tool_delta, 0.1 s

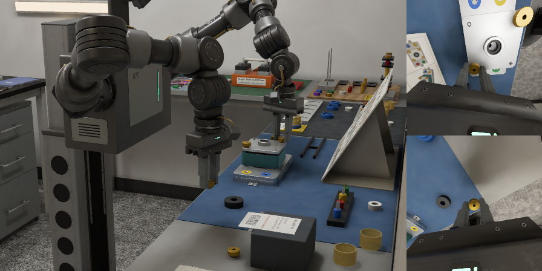R 13 463 1239, 0 100 0, -64 0 -77, 24. L 231 465 1617, 0 100 0, -77 0 63, 24. Base. Camera 566, 0 28 96, 100 0 0

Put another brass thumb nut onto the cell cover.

R500500500500500500495 L500500500500500501511 B500500500
